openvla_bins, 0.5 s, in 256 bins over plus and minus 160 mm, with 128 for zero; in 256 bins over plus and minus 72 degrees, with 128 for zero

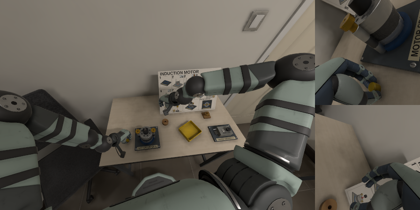R 40 17 595, 0 63 78, -54 -65 53, 40, tips 12 13 104, 20 66 106, 5 65 105, -8 34 56. L -183 213 639, -1 63 77, -40 71 -59, 13, tips 13 -25 105, 20 -51 106, 5 -51 105, -8 -34 55. Base. Head -16 51. Camera 646, 0 -63 -78

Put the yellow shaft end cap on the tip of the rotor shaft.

128 128 128 128 128 128 125 128 128 128 128 128 128 128 128 128 128 128 128 128 128 128 128 128 128 0 129 121 126 127 132 127 128 128 127 128 128 126 128 128 128 128 128
